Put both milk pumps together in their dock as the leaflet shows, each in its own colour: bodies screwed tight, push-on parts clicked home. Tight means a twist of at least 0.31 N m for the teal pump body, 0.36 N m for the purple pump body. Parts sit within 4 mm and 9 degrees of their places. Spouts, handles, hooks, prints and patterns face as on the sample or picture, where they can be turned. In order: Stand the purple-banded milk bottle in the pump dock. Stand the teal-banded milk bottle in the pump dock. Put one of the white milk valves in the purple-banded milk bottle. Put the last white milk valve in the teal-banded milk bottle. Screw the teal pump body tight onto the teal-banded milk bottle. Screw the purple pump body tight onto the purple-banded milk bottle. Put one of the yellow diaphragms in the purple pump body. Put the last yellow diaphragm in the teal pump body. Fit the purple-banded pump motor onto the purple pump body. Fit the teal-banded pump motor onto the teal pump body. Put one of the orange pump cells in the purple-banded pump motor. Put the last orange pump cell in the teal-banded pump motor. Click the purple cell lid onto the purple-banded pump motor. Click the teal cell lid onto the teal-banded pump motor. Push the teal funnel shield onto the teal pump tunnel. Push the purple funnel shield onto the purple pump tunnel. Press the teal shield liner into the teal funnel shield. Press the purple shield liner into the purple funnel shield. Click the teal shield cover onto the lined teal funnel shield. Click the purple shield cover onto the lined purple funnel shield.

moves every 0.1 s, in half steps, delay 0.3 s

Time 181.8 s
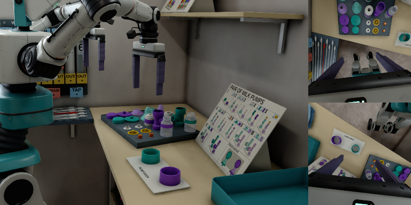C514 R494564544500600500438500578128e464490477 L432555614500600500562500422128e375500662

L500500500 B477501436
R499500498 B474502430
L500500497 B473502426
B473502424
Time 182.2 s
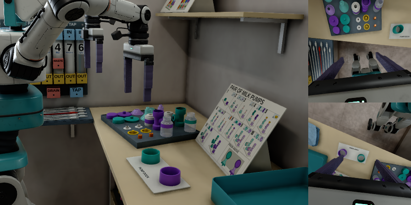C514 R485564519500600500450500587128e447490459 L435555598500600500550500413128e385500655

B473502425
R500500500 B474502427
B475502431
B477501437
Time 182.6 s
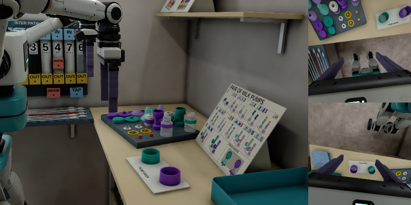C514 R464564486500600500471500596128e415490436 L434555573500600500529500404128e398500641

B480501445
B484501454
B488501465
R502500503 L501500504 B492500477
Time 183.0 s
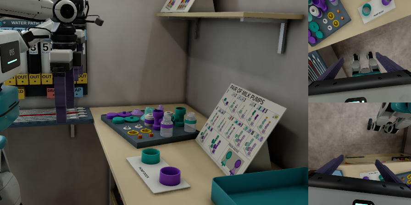C514 R440564461500600500492500600128e380490422 L428555553500600500508500400128e407500626

B496500489
R504500502
hold
hold
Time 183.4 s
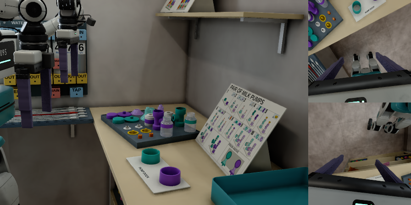C514 R427564451500600500501500600128e361490418 L424555544500600500499500400128e411500617

hold
hold
hold
R499500496500502500500
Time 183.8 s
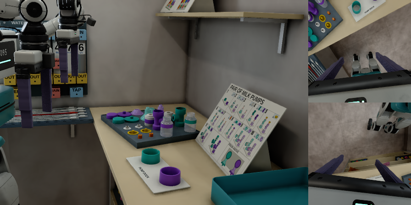C514 R428564451500600500501500600128e360490418 L424555544500600500499500400128e411500617

R497498490502504499500
R495498481502504499500
R491498476503506498500e477508487
R491496472503508498500e472510487
R487498467505510496500e469516483
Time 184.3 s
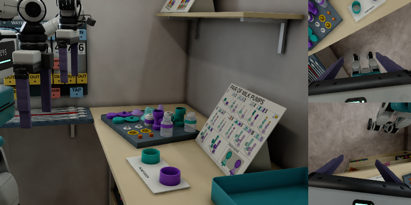C514 R427564450500600500503500600128e359490418 L424555544500600500499500400128e411500617

R484502464505510496500e466522479
R483504465506510498500e464526477
R481508466509510498500e464532477
R481512466509510498500e464538477
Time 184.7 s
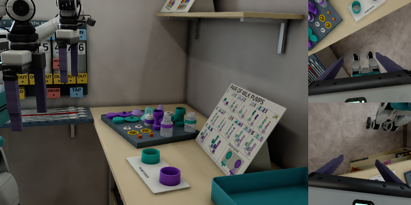C514 R425563444502600503509496600128e353493414 L424555544500600500499500400128e411501617

R481518472510510497500e467544477
R482522481512508499500
R483526488514504499500
R486530498514502499500e483564478
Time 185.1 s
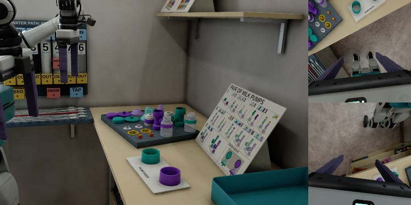C514 R421565436505599509516490598128e345501409 L424555544500600500499500400128e411501617

R491534507516500500500e492566481
R494536518516496500500e503564485
R499534528513490500500e512568486
R505532539513486500500e524566489
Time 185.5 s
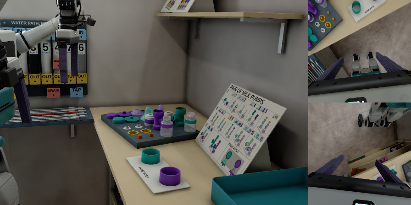C514 R417571434508598520520479596128e339514404 L424555544500600500499500400128e411501617

R510530548513484500500e532560493
R514526553510482500500
R516520559507478499500e550552502 Le500502500
R517516560503476498500e555540505
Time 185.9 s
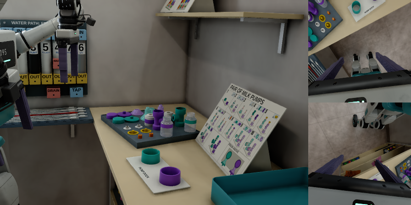C514 R417578440506595532513468594128e342528401 L424555544500600500499500400128e411500617

R519510566500472497500e565532508
R518506565498472497500e565520512
R517500558495472497500e565508515
R514498553492472496500e566500519
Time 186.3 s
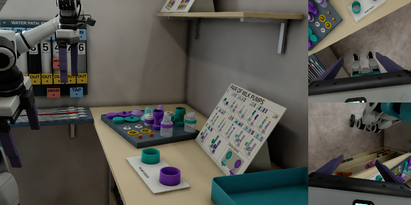C514 R421583452501593537498463593128e352539401 L424555544500600500499500400128e411501617

R515494549491474495500e562494520
R513492543488476494500e557484521
R510490535485476494500e553478522
R511490530484478492500e547474521
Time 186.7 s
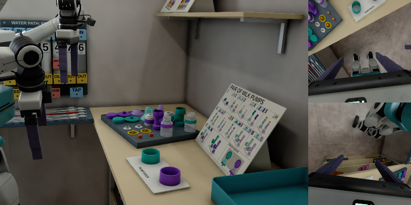C514 R424584465495594533477467592128e367542404 L424555544500600500499500400128e411501617

R510490523484482492500e542470521 Le500500500
R511490517482484494500e537468522 Le500502500
R510488513483484495500e530468519
R507488509486486495500e524470517
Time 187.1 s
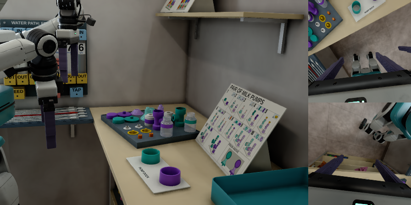C514 R427582474495598521459479589128e379537409 L424555544500600500499500400128e411500617

R505490506488490494500e521478517
R505492503488492494500e515480513
R507494502490494497500e510478510
R504494502493496498500
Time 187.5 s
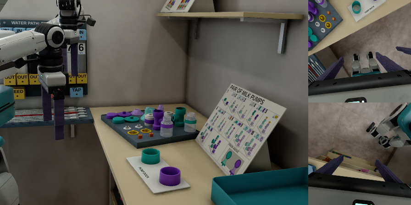C514 R429579477497600508448491585128e386530414 L424555544500600500499500400128e411501617

R501496502
hold
hold
hold
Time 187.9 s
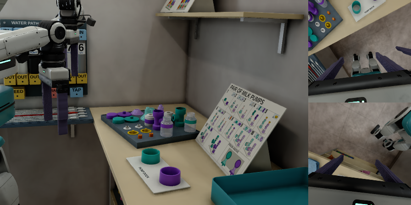C514 R430578477500600500444499583128e389526416 L424555544500600500499500400128e411501617

B504500493
B511500479
B519499462
R502502496 B525499448
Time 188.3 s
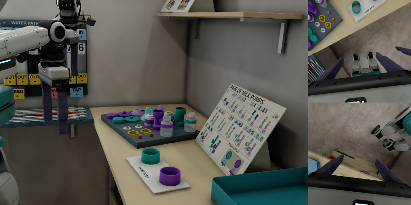C514 R430577477500600500444500583128e389526416 L424555544500600500499500400128e411501617

L502500496 B530499439
B532498435
B531498436
B528498443
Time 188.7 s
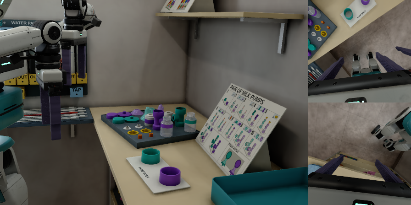C514 R430577464500600500455500589128e383526410 L433555532500600500486500401128e426501608

B522499455
B514500470
B507500487
R501498504 L498500504 B509500503
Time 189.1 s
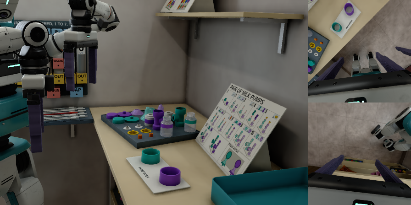C514 R428578445500600500473500596128e371526401 L443555511500600500468500405128e451501587

B521500516
L506502501 B537501525
B549501531
L506502501 B552501532
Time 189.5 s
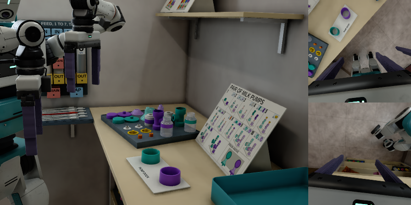C514 R430577442500600500475500597128e369526399 L446555507500600500465500406128e458501580

B546501529
B534501521
B518501511
L494498499
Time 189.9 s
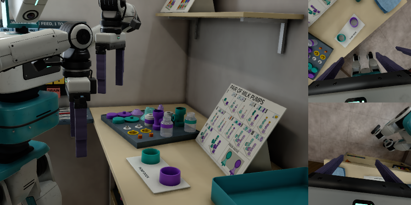C514 R459578443500600500466500594128e399526395 L469555509500600500474500403128e472501583

R494498499
hold
hold
hold
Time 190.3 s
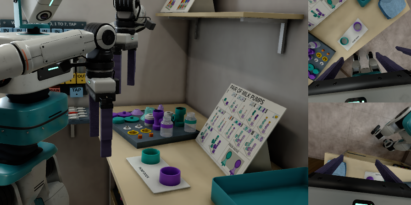C514 R468577444500600500463500593128e415526394 L476555511500600500477500403128e479501585

hold
R498500501 L500500503500502500460
R495500514 L508508517500508500460
R491500530 L516516533500516500460
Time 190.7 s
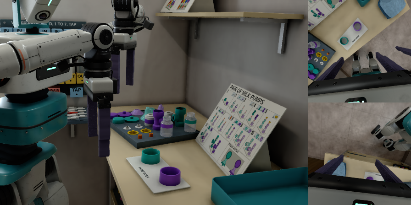C514 R467578444500600500464500593128e414526393 L476555511500600500477500403128e479501585

R485500550 L525524554500524500500
R481500563 L530530568500532500460
R481500566 L532534574500534500475
R481500563 L534534575500534500500
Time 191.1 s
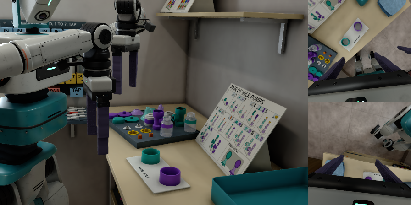C514 R466578448500600500464500593128e415526394 L478557516500600500468500405107e480503588

R485500550 L534532575500536500500e487532571
R490500533 L534534575502536499500
R495500517 L532534574502536499500
R498500504 L532534574503536500500
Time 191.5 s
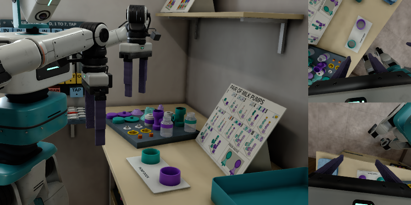C514 R462578462500600500464500593128e423524399 L486565532500600499445499417071e480512604

L534534575503536500500
L534534575500536500500
L535532574500536500500
L535532574502536499500e467522549
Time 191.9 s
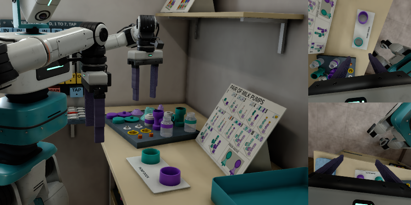C514 R461578465500600500464500593128e425523400 L493572548500600500424500435071e476519618

L534534575502536499500e466518544
L534534575502536499500e465520543
L534534575500536500500e467520536
L534534573500536500500e469520532
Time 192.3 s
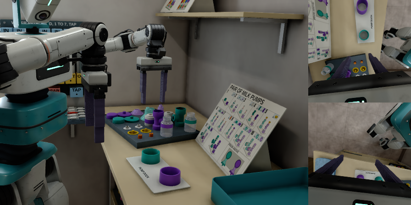C514 R461578465500600500464500593128e425523400 L501580565500600500409500458071e469526630

L534534573502536499500e471516528
L532534574502536499500
L532536574502536499500
L531538565500532497500
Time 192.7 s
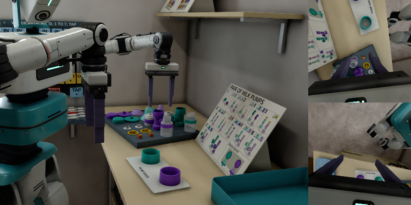C514 R461578465500600500464500593128e425523400 L508588581499600499401499484071e462530638

L520536545499522498500
L511530527500512500500
L506518511502506499500
hold
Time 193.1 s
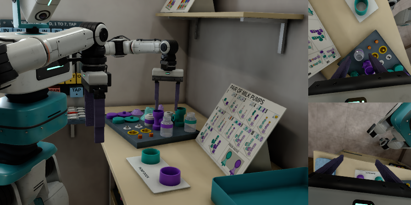C514 R461578465500600500464500593128e425523400 L515596596500600500400500509071e457534643

hold
hold
L499518498
L499538498
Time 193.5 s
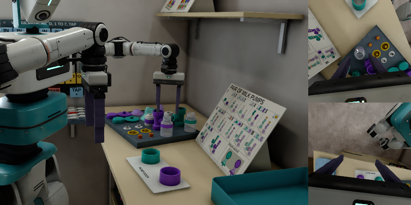C514 R461578465500600500464500593128e425523400 L516599599500600500401500513071e456535644

L500550500
L502554499
L500550500
L500538500
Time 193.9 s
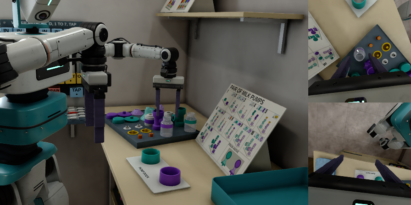C514 R461578465500600500464500593128e425523400 L516604599500600500401500513071e456536644

L500520500
hold
L500500500
L500500500500500500472
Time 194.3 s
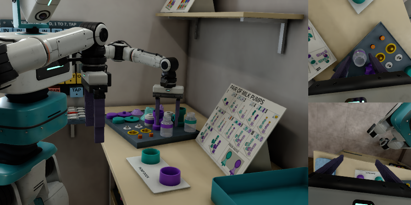C514 R461578465500600500464500593128e425523400 L516614599500600500401500513071e456539643

hold
hold
hold
hold
hold
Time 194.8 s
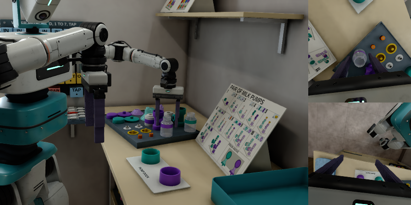C514 R461578465500600500464500593128e425523400 L516614599500600500401500513068e456539643

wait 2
L499480496
L500462490500502500500
L501450466500512500500e519482488
L500450439500522500500e530482474
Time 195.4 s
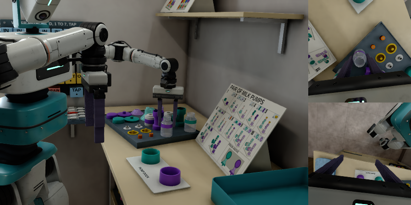C514 R461578465500600500464500593128e425523400 L516614599500600500401500513052e456539643

L501468418500530500500e542486462
L502488405500534500500
L502498399500534500500
L501500398498536501500
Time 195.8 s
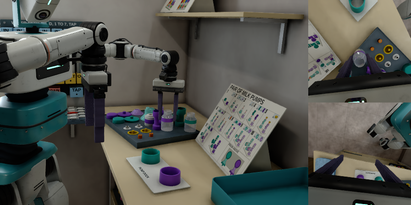C514 R461577465500600500464500593128e425523400 L516604591500600500402500522052e460536641

L501500400498536501500
L502498402499534498500
L502498399499534498500e544494427
L502500399499536498500e539492426
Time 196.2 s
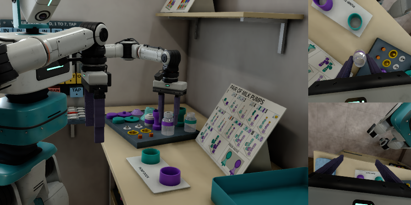C514 R461578465500600500464500593128e425523400 L516603569500600500412500547052e471535629

Re497496500 L502500399499536498500
L501498400500536500500
L501496400498536501500
L501500400497534500500
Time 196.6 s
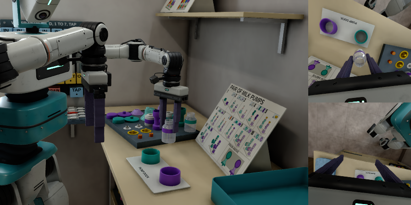C514 R461578465500600500464500593128e425523400 L517603547500600500427500569052e481534613

L502500399499534498500
L502500399499536498500
L502502405499534498500
L502506415499530498500e498498413
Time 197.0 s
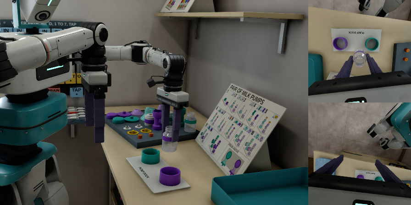C514 R461578465500600500464500593128e425523400 L517603525499600500449500586052e487535594

L502514440499522498500
L501518466499512498500
L502514486
hold
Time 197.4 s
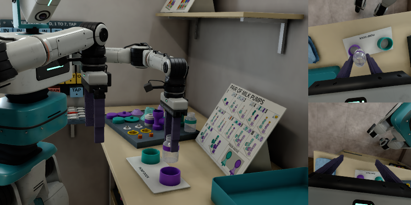C514 R461578465500600500464500593128e425522400 L517603504499600500472499596052e487535573

L500500500
hold
L500502500
L500512500
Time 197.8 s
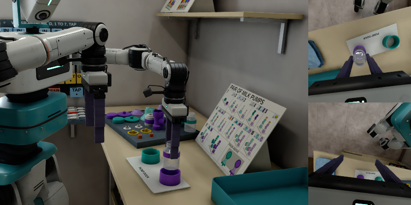C514 R461578465500600500464500593128e425522400 L517606499500600500478500597052e487536568

L500522500
L500528500
L500530500
L498530501
L500530500
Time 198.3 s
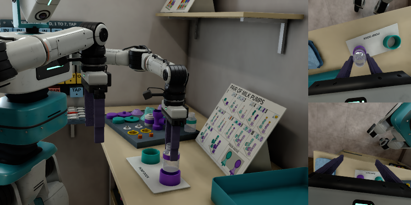C514 R461578465500600500464500593128e425522400 L517608499500600500477500597052e487538568

L500528500
L499526498
L500514500
L500504500
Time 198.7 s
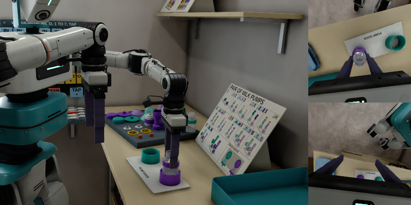C514 R461578465500600500464500593128e425522400 L517615499500600500477500597052e486541568

hold
hold
L500502500500502500514
hold
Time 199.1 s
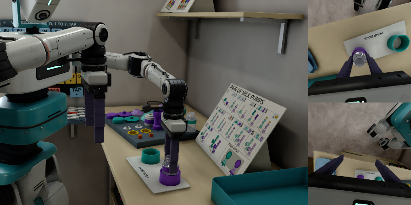C514 R461578465500600500464500593128e425522400 L517618499500600500477500597052e486543568

hold
hold
hold
hold
L500488500
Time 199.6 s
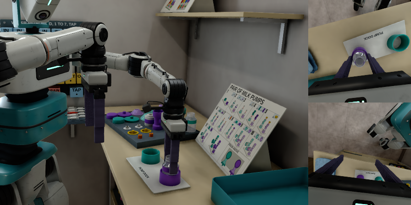C514 R461578465500600500464500593128e425522400 L517619499500600500478500598066e486543567

L500468500
L502442503500498500500
L502420509e504454512
L506420531500492500505e505452529
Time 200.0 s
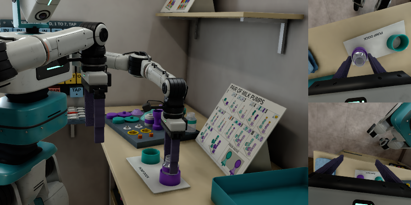C514 R461578465500600500464500593128e425522400 L517617499500600500478500598066e486543568

L515438564500484500500e506466559
L520462591500478500500e505482578
L523484601500474500500e499494587
L523496604501472502500e494498583
